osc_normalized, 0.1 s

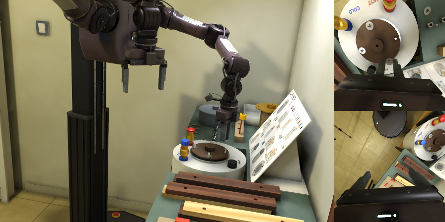R 323 -281 1158, 0 -1 -100, 58 82 0, 110. L 508 60 916, 0 0 -100, 19 98 0, 21. Base. Camera 833 -1193 1430, -40 86 -31, 90 44 6

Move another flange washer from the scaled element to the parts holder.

[-0.001, 0.003, 0.001, 0.000, 0.000, 0.000, -1.00, -0.079, 0.105, 0.003, 0.000, 0.000, 0.000, 0.99, 0.000, 0.000, 0.000]
